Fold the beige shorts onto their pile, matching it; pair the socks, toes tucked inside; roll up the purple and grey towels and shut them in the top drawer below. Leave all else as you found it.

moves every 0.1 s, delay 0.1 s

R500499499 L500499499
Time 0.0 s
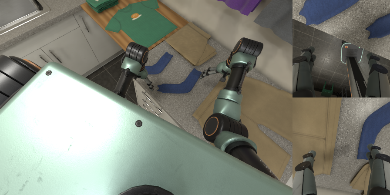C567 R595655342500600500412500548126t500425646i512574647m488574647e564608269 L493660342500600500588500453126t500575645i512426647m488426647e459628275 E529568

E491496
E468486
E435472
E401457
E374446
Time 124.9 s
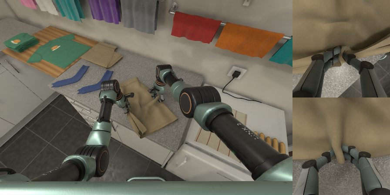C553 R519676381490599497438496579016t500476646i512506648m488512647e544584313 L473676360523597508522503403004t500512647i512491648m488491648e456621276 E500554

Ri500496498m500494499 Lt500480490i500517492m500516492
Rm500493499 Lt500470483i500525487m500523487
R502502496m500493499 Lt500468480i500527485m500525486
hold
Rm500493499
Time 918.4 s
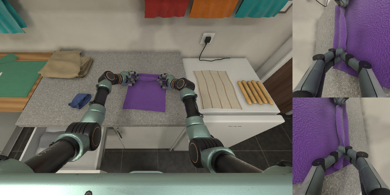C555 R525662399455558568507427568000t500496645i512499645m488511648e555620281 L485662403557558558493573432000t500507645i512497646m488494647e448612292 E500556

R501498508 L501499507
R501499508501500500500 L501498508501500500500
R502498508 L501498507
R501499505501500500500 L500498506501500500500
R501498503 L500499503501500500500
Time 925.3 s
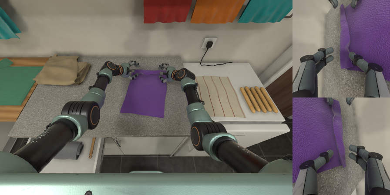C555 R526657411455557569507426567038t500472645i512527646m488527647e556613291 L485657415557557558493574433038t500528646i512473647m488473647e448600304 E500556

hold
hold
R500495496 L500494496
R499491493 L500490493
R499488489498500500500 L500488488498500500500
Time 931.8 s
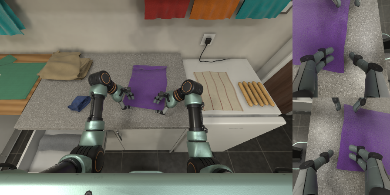C555 R518660348442581509499488599038t500472645i512527646m488527647e552626264 L479659354546588506492511401038t500528646i512473647m488473647e452623272 E500556

R500499499
hold
hold
R500501500 L499501499
R500503501 L499503501
R500505502 L499505501
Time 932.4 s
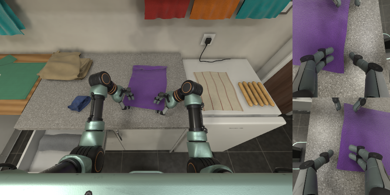C555 R518660348442581509499488599038t500472645i512527646m488527647e552626264 L479660354546589506492511401038t500528646i512473647m488473647e452624272 E500556

R500506501501500499500 L499506502
R500508500 L499508501
R500508499 L500507500
R501506499 L500506498
R501504499 L500504499
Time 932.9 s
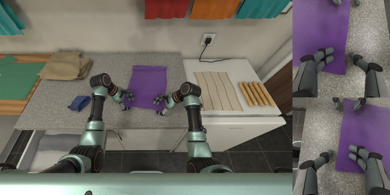C555 R518664349442581510499487599038t500472645i512527646m488527647e553626264 L478664355546588506492511401038t500528646i512473647m488473647e451624272 E500556

L500502499
hold
R500503499500500500500 Lm500501500
hold
Rt500503500i500496500m500496500 Lt500496500i500504500m500504500
R500502501501500500500t500504500m500495500 L500502500t500495500i500505500m500505500
R500502502i500495500m500495500 L500502502501500500500t500495500i500505500m500505500
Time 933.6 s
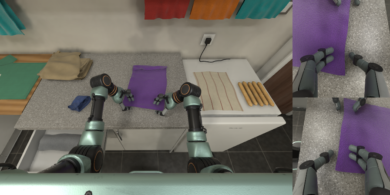C555 R517664349442581510499487599036t500473645i512525646m488527647e553626265 L478664355546588506492511401035t500527646i512475647m488474647e451623273 E500556

R500502502502500500500t500504500i500496500m500495500 L500502503502500500500t500495500i500505500m500505500
R501502502503500500500t500504500i500496500m500495500 L500502502502500500500t500495500i500505500m500505500
R501502502503500499500t500504500i500496500m500495500 L500502502502500500500t500495500i500505500m500505500
R500502502503500499500t500504500i500496500m500495500 L500502502503500500500t500495500i500505500m500505500
R500502502504500500500t500504500i500496500m500495500 L500502502503499500500t500495500i500505500m500505500
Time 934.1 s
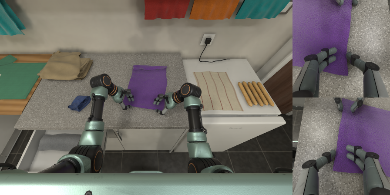C555 R518664351442580514499482598023t500479645i512519646m488520647e553627264 L478664357546588509492514401021t500519645i512482647m488481646e451624273 E500556

R500502502505501500500i500496500m500495500 L500502502503499500500t500495500i500505500m500504500
R500502502504501500500t500503501i500496500m500495500 L501502502504500500500t500496500i500505500m500504500
R500502502t500503501i500496500m500495500 L500502502505500500500t500496500i500505500m500504500
R500502503501500500500t500503501i500496500m500495500 L500501502505500500500t500496501i500505500m500504501
R500502503t500504500i500495500m500495500 L500501503t500496501i500505500m500504501
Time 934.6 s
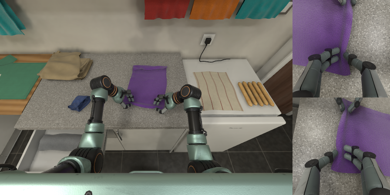C555 R518664353442579519499476597012t500484645i512513646m488513647e553627263 L478665358547587516493522403007t500512645i512489647m488487646e451625270 E500556

R500501502t500505500i500495500m500495500 L500501502502500500500t500495500i500506500m500504500
Rt500505500i500495500m500496500 Lt500494500i500506500m500505500
Rt500505500i500495500m500496500 Lt500494499i500507499m500505500
R500502499t500505500i500495500m500496500 Lt500498499i500508499
Rt500505500i500495500m500495500 Li500504498m500504499
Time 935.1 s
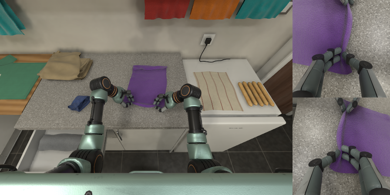C555 R518664353442579519499476597000t500490646i512507647m488508647e553627263 L478664359547587518493524403001t500510647i512493648m488491647e451625270 E500556

Rt500506500i500495500m500500499 Lt500485493i500512494m500510496
Rt500508496i500495498m500494498 Lt500473486i500520489m500518491
Rt500520489i500486493m500484493 Lt500465478i500527484m500525486
Rt500529481i500478487m500475488
Rt500530480i500479487m500474487 Lt500469479i500522487
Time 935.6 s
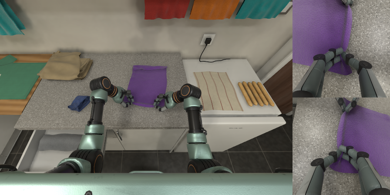C555 R517664353442579519499476597000t500494645i512499645m488508646e553627263 L478664359547586518493525403000t500507646i512499646m488493646e451625270 E500556

hold
Ri500484490m500474487
R501501498 L500501499
R501498499 L500498500
R500494500 L500493500
R500488500500500499500 L500488500500500499500
R501484499501500499500 L500484499501499498500t500472482i500519489m500521489
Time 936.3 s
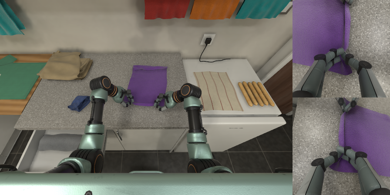C555 R517663353442579519499476597000t500495645i512496644m488507646e552627263 L479663359547586518493524403000t500507646i512500645m488493646e451624270 E500556

R501482498503500500500 L499482497502498497500t500480488i500507495m500517492
R501483496503499501500 L499483495503498497500t500485492i500502499m500512495
R501484496503499501500 L500483494503498497500t500486493i500502499
R502484497502500501500 L500484495503499496500m500512495
R501484497502500501500 L500484495502499496500
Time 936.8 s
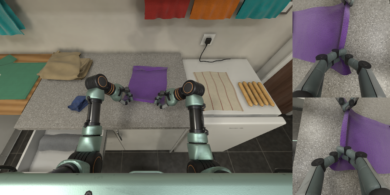C555 R518654353442578522499472596000t500495645i512496644m488507646e552627262 L479654358551583523497529404000t500505645i512505643m488492646e450626267 E500556

R501484497502499501500 L500484495502498497500
R500484497502499501500 L500483494502498498500
R501483497503500501500 L500483494503499498500
R501484496504500501500 L500484494503500498500
R500484496504499501500 L500484494504500498500
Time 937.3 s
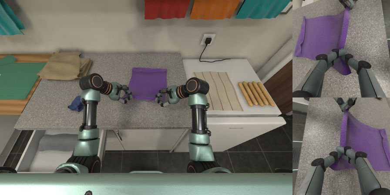C555 R518646352440576525499468595000t500495645i512496644m488507646e552627261 L479646356554579528501533406000t500505645i512505643m488492646e449627264 E500556

R500483496504499501500 L500484494504500498500
R500484496504500502500 L500484494504501499500
R500484495504500502500 L500484494504501499500
R500484495504499501500 L500484494504501499500
R500484496503499501500 L500484493504500499500
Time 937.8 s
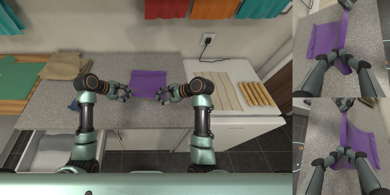C555 R518638350438572530499461592000t500495645i512496644m488507646e552627259 L479638353556576533501540408000t500505645i512505643m488492646e448627261 E500556

R500484496503499501500 L500483494504500499500
R501484496504500501500 L500484494504501498500
R501483496504500501500 L500484494504501498500
R500484495504499501500 L500484493504501499500
R500483495504499501500 L500483493504500499500
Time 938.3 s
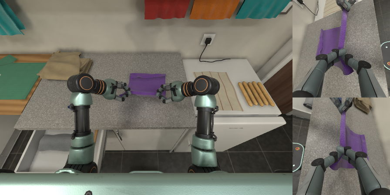C555 R519630349437569534499455589000t500495645i512496644m488507646e552628259 L479630351558572538501546411000t500505645i512505643m488492646e447628260 E500556

R500484496504499502500 L500484494503501499500
R500484496504499502500 L500484494503501499500
R500484496504500501500 L500484494504501498500
R500484496504500501500 L500484494504501498500
R500484495504499501500 L499484494504501498500
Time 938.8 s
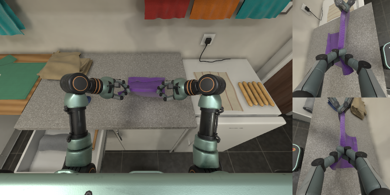C555 R518622347435565538499449586000t500495645i512496644m488507646e553628258 L479622348560568542501552414000t500505645i512505643m488492646e445628259 E500556

R501484495504499501500 L499483494504501499500
R501484496504500501500 L500484494504501499500
R500484496505500501500 L501484494505501498500
R500484495505499501500 L500484494505501498500
R500485495504499501500 L500485493504501498500
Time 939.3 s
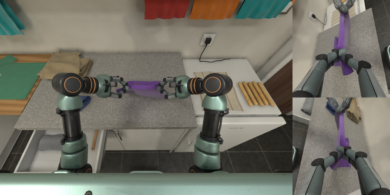C555 R519613345433561543499442581000t500495645i512496644m488507646e553628259 L479613345563563546501558419000t500505645i512505643m488492646e441628258 E500556

R500488496503500500500 L500488495503501499500
R500492498502500500500 L500492497502501499500
R500496499 L500495498
R500498499
hold
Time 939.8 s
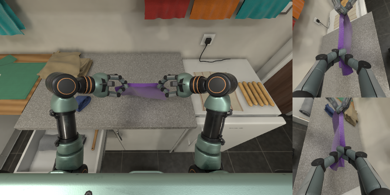C555 R519609345433559545499439579000t500495645i512496644m488507646e553628259 L479609344564560548501561421000t500505645i512505643m488492646e439628258 E500556

hold
hold
hold
hold
L500500499
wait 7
B508500500
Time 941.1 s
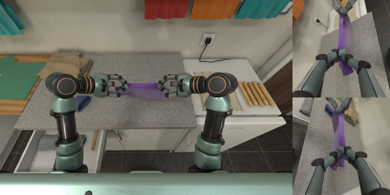C555 R519609344433559545499439579000t500495645i512496644m488507646e553628259 L479609344564560548501561421000t500505645i512505643m488492646e439628258 E500556

B522501500
B537501499
B544501499
B543501499
B532501499
